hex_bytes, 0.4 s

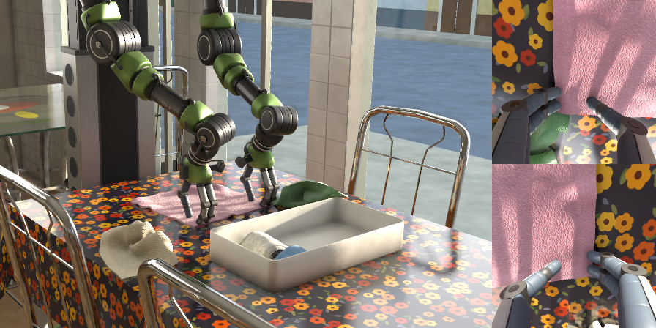R -115 593 1693, 0 100 0, 68 0 -73, 37, tips 0 -27 145, 12 27 146, -12 26 146. L 42 593 1836, 1 100 0, -68 0 74, 36, tips 0 27 145, 12 -27 146, -12 -26 146. Base. Camera 1391, 0 26 97, 100 -2 0

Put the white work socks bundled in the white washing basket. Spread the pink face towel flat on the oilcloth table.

8017AE804800800800CF18008507FC8007C17FF8007CA8007FF85280F800800800D148007A78008008407FF8008497FF800800800
